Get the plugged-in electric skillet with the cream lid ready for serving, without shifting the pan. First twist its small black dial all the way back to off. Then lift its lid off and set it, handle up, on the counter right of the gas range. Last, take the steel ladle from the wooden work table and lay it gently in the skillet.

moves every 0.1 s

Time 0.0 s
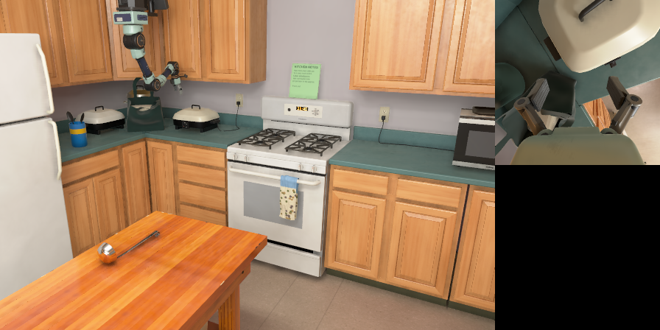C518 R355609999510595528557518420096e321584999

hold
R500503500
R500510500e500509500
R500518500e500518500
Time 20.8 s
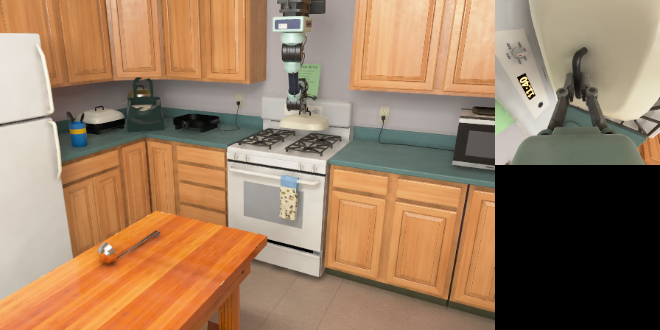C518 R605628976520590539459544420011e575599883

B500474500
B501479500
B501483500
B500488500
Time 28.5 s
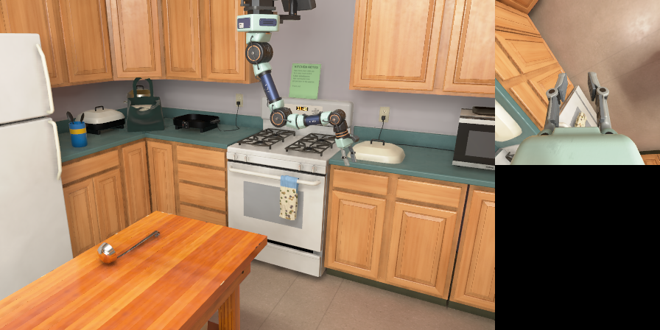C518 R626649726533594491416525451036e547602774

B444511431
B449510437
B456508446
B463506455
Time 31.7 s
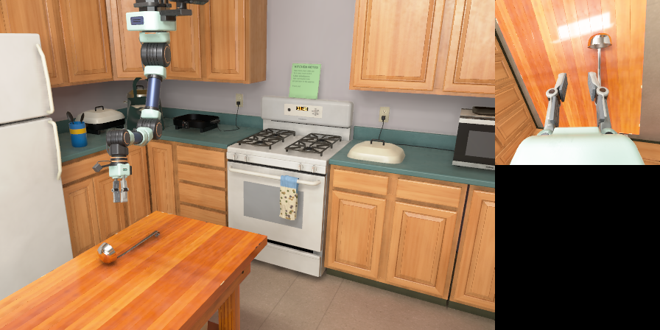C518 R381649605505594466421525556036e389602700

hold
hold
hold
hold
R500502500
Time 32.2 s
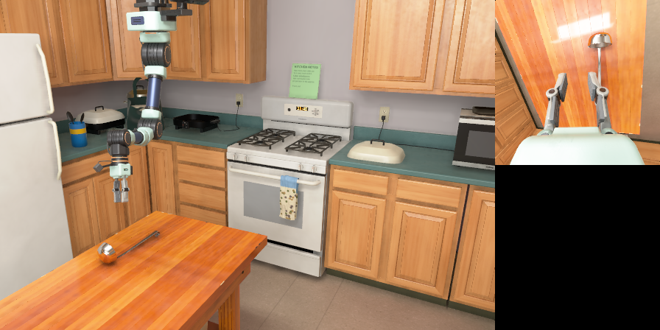C518 R381649605505594466421525556036e389602701

R500508500e500508500
R500516500e500517500
R500522501e500522500
R500527500e500522500
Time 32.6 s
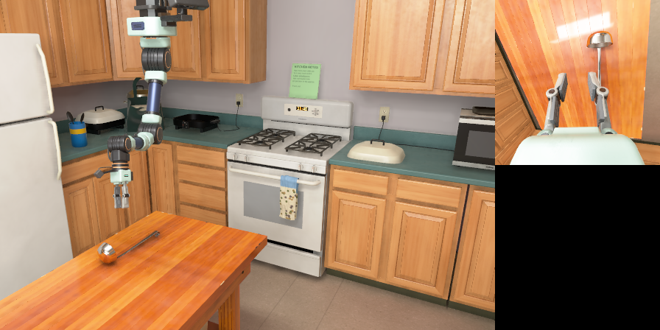C518 R381657605505594466421525556036e389607701

R500526500e500521500
R500522500e500521500
R500520500e500521500
R500519500e500521500
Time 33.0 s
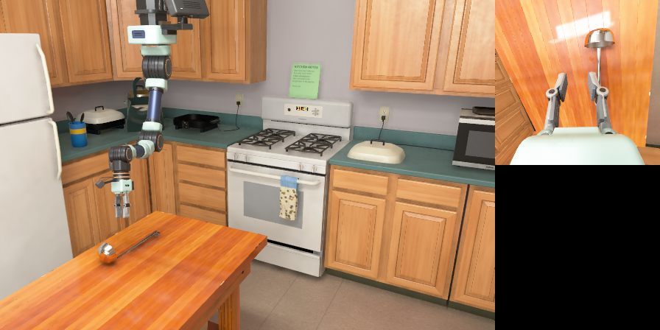C518 R381666605505594466421525556036e389616701

R500520500e500521500
R500516500e500521500
R500509500e500515499
hold
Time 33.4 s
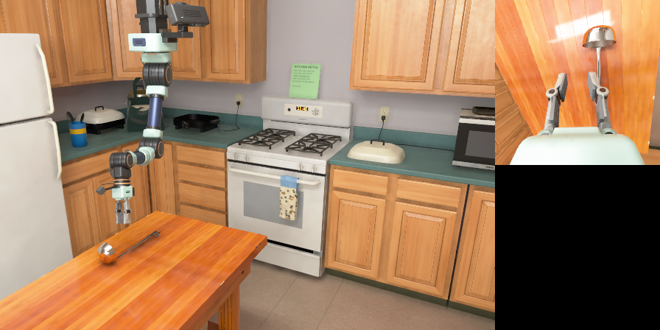C518 R381672605505594466421525556036e389625701

hold
hold
hold
R498512510499499505500
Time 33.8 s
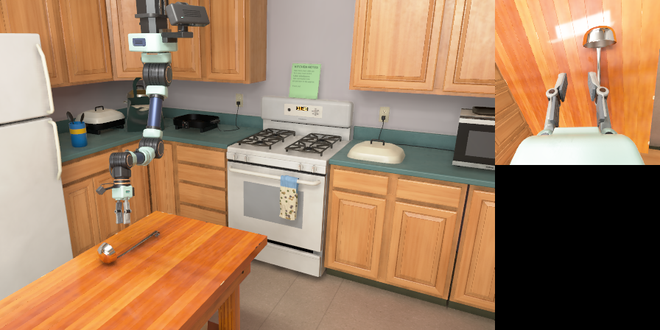C518 R381672605504594465421524556036e389625701

R497524520499499510500
R496536528499499515500
R493539524498498517500
R492538515499498516500
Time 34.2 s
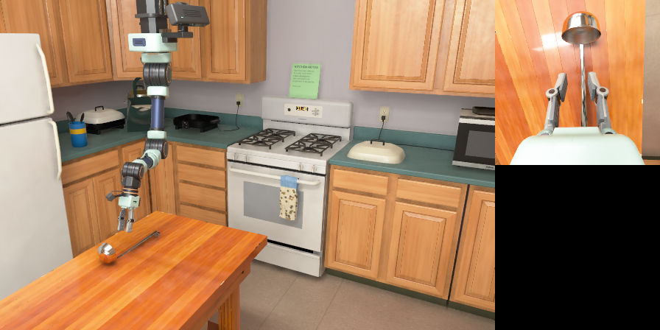C518 R378687616485592464416508554036e393629712

R493532505499499513500
R496518499499499508500
hold
hold
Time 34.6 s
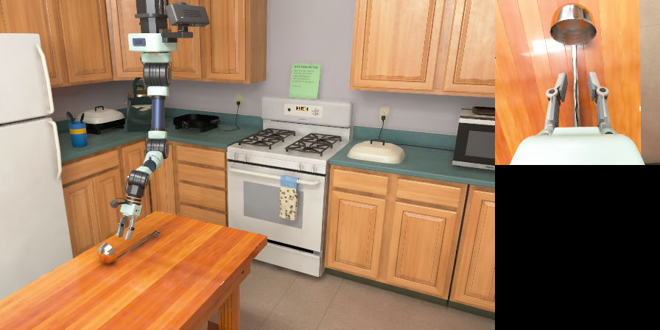C518 R377693616477590462415500553036e394629713

R500500500
R500502500
R499510497
R499520493500501500500
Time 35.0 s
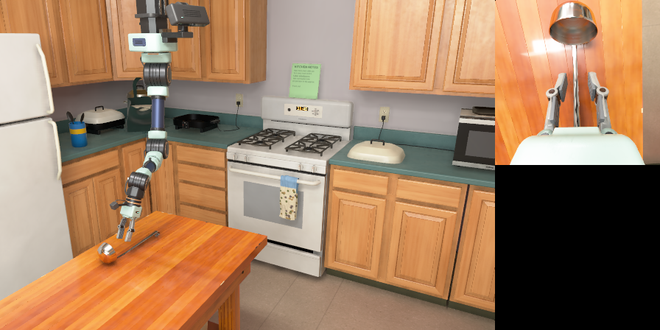C518 R377696615477590463415500553036e394629712

R498525490
R498525490
R496521492
R496517494
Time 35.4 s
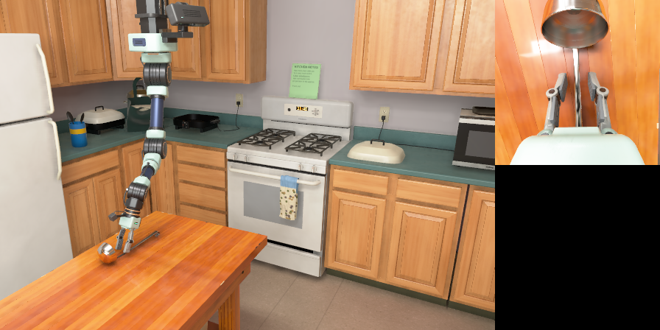C518 R375706611476590463416500554036e393626704

R497511495
R498508497
R499504499
hold
R500501500
hold
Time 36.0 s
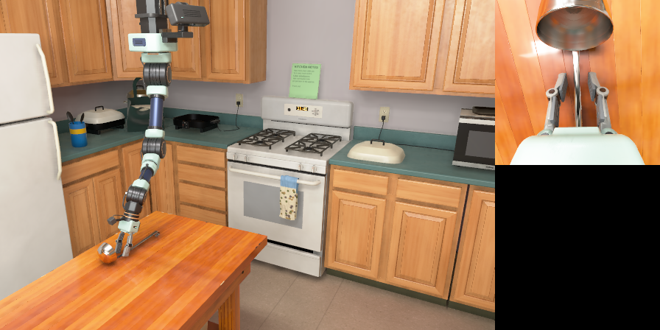C518 R375709610477590463416500553036e392625701

R500501500500500500490
R500501500500500500490
R500501500500500500465
hold
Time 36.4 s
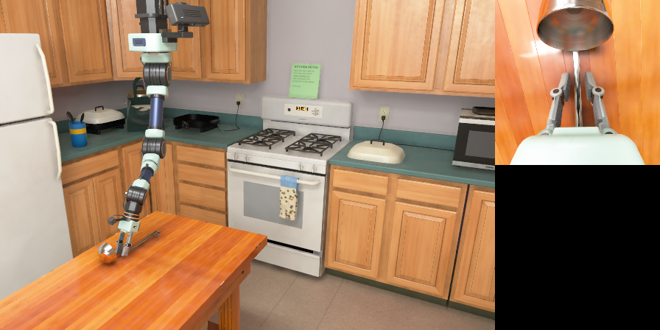C518 R375709610477590463415500553022e393625701

hold
hold
hold
hold
R499500500
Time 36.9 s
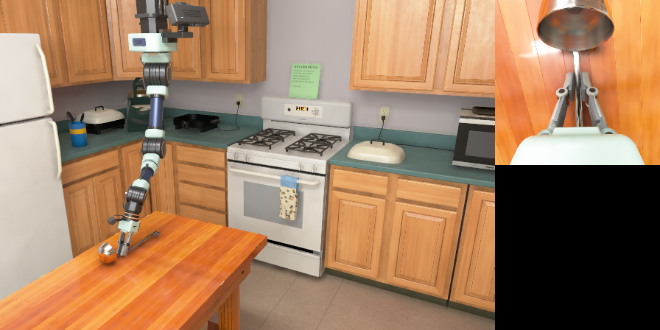C518 R375709610477590463415500553011e392625701

R500491500
R500480500
R504467497
R509458495
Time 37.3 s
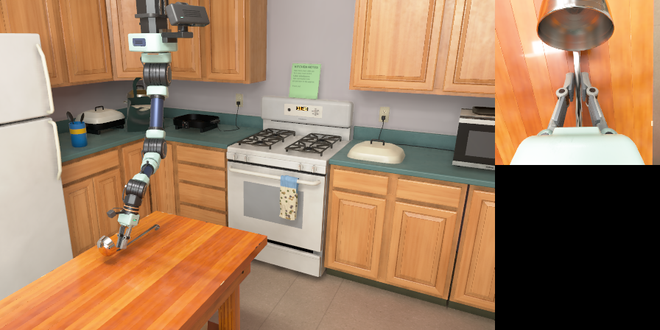C518 R376699609477590463416500554011e393626704

R518457491
R527460488500499500500
R533463485
R535465484500499500500
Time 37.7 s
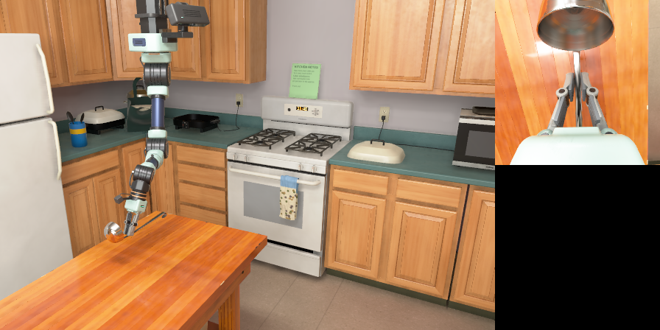C518 R387683605477590463415500553011e396626703

R536466483
R536466483500499500500
R536466484
R537466484
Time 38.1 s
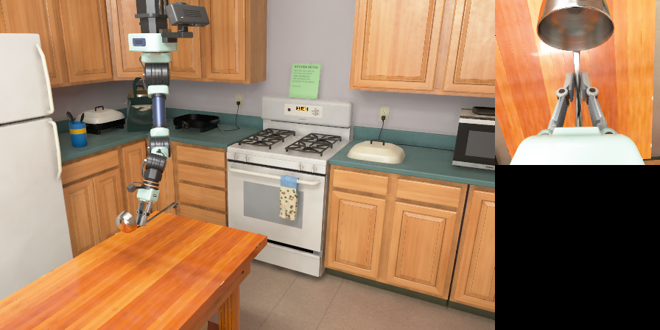C518 R402669599477590463415500552011e401623696

R537465483500499500500
R536466484
R531471487
R525477490
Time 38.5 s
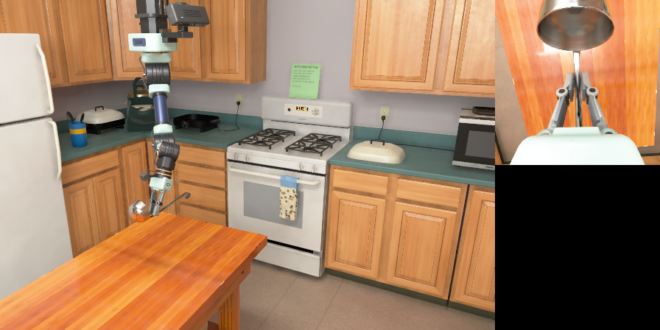C518 R416656593477590463414500551011e408617688

R515486494
hold
hold
hold
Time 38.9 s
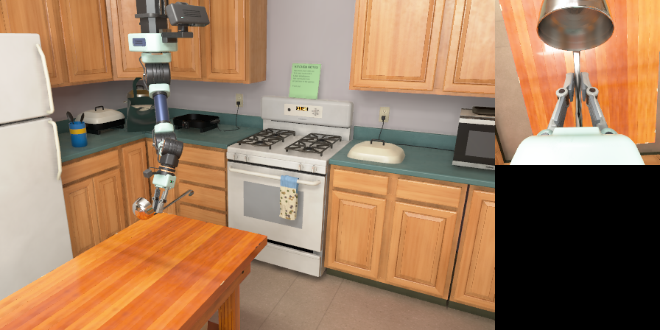C518 R419653592478590463414500551011e410615685

hold
B499503504
B496509512
B492515521
B488521530
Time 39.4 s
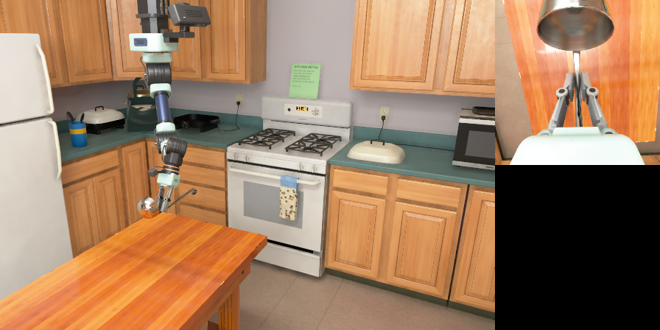C518 R424653596479590462412500548011e412615689

R500500500 B485526538
R500500500499499500500 B482532547
B479537554
B477541559
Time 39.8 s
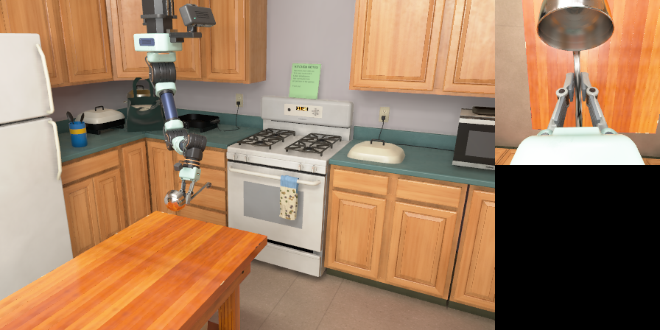C518 R445654615484590459407500536011e420615707

B474544565
B471548571
B470550575
R500499500 B468554580
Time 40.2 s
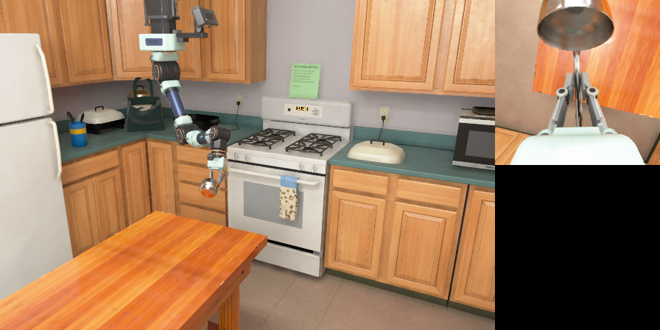C518 R471654651493590456401500516011e429615736

B467554581
B465556583
B464557586
B465557585
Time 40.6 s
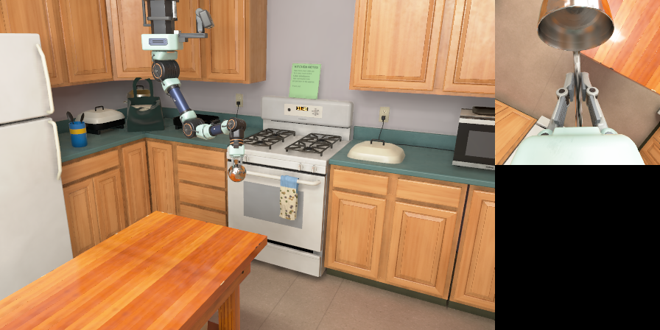C518 R492654700504590456400500492011e431615771

B465557585
B466555582
B468553579
B470550574
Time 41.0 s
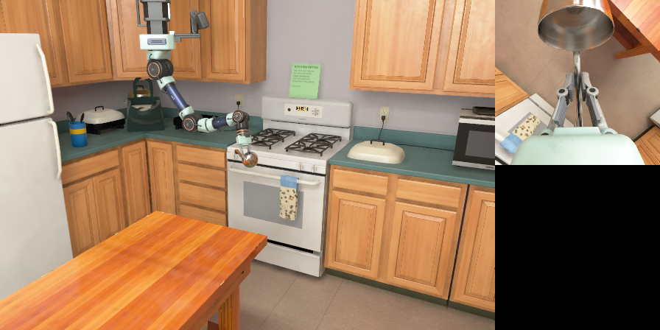C518 R501654752514590458405500468011e424615806

B472547569
B474544566
B477540559
B479536552
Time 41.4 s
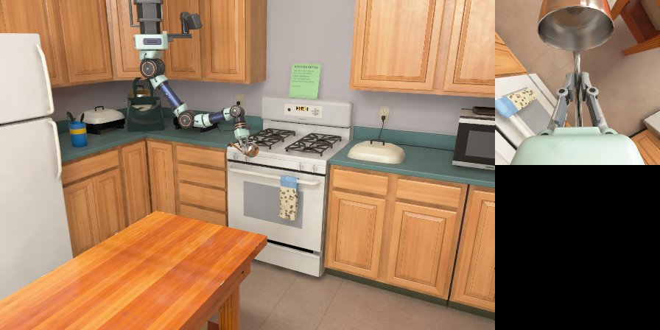C518 R499654794522590462413500450011e412615832

B482531545
B486526538
B489520529
B493514520
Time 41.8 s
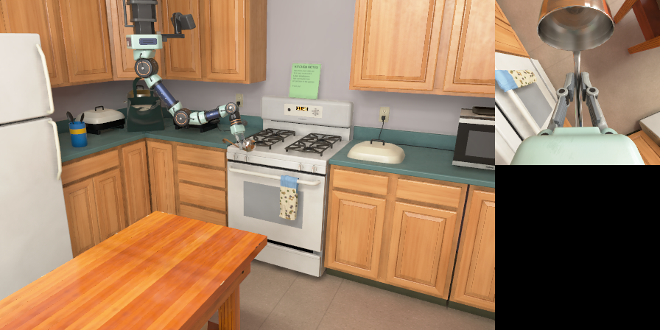C518 R493654819527590465420500440011e403615847

B496508512
B499503506
B503504506
B507509513
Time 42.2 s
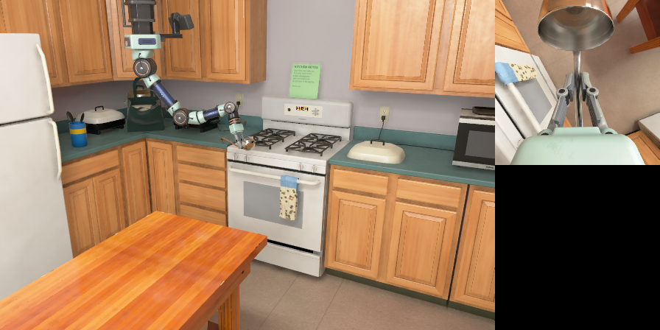C518 R492654824528590465422500438011e401615850

B512515523
B516521533
B520526541
B523531548
